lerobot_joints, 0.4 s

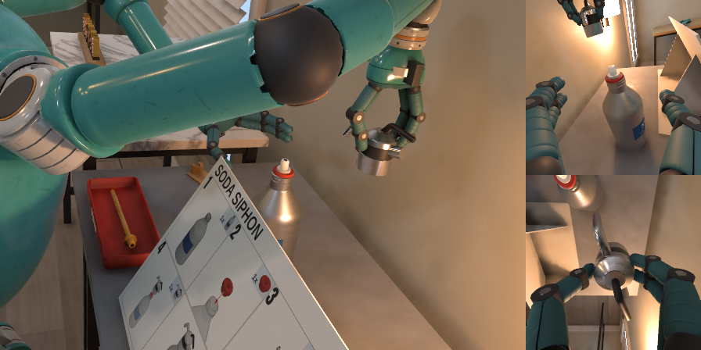R joints -24 124 58 82 -65 100 -145, 452 -453 334, 0 -2 -100, 94 -33 1, 42, tips 0 -30 145, 12 28 146, -12 29 146. L joints 119 34 -106 101 -92 -23 -100, 425 -233 231, -2 -99 -15, -96 7 -29, 123, tips 0 70 145, 12 -69 147, -12 -70 146. Torso joints 422. Base. Camera -243 -840 646, 67 58 -46, 70 -70 15
{"right_j1.pos": -23.8, "right_j2.pos": 123.7, "right_j3.pos": 57.6, "right_j4.pos": 82.0, "right_j5.pos": -65.0, "right_j6.pos": 99.5, "right_j7.pos": -145.3, "right_grip.pos": 33, "right_thumb_x.pos": 0.0, "right_thumb_y.pos": -30.2, "right_thumb_z.pos": 144.9, "right_index_x.pos": 11.5, "right_index_y.pos": 28.1, "right_index_z.pos": 146.1, "right_middle_x.pos": -11.5, "right_middle_y.pos": 29.2, "right_middle_z.pos": 146.4, "left_j1.pos": 118.7, "left_j2.pos": 33.8, "left_j3.pos": -106.4, "left_j4.pos": 100.6, "left_j5.pos": -92.4, "left_j6.pos": -23.1, "left_j7.pos": -99.6, "left_grip.pos": 98, "left_thumb_x.pos": 0.0, "left_thumb_y.pos": 70.5, "left_thumb_z.pos": 145.3, "left_index_x.pos": 11.5, "left_index_y.pos": -69.4, "left_index_z.pos": 146.5, "left_middle_x.pos": -11.5, "left_middle_y.pos": -70.1, "left_middle_z.pos": 146.4, "t1.pos": 422.2, "forward.pos": 0.0, "left.pos": 0.0, "turn_left.pos": 0.0}

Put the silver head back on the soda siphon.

{"right_j1.pos": -22.6, "right_j2.pos": 124.2, "right_j3.pos": 60.5, "right_j4.pos": 93.0, "right_j5.pos": -62.6, "right_j6.pos": 97.4, "right_j7.pos": -150.1, "right_grip.pos": 22, "right_thumb_x.pos": 0.0, "right_thumb_y.pos": -2.8, "right_thumb_z.pos": 135.0, "right_index_x.pos": 11.5, "right_index_y.pos": 6.5, "right_index_z.pos": 139.2, "right_middle_x.pos": -11.5, "right_middle_y.pos": 6.0, "right_middle_z.pos": 139.1, "left_j1.pos": 115.8, "left_j2.pos": 34.6, "left_j3.pos": -111.3, "left_j4.pos": 98.6, "left_j5.pos": -100.9, "left_j6.pos": -33.9, "left_j7.pos": -79.9, "left_grip.pos": 99, "left_thumb_x.pos": 0.0, "left_thumb_y.pos": 71.8, "left_thumb_z.pos": 145.7, "left_index_x.pos": 11.5, "left_index_y.pos": -70.1, "left_index_z.pos": 146.6, "left_middle_x.pos": -11.5, "left_middle_y.pos": -70.5, "left_middle_z.pos": 146.4, "t1.pos": 422.2, "forward.pos": 0.0, "left.pos": 0.0, "turn_left.pos": 0.0}
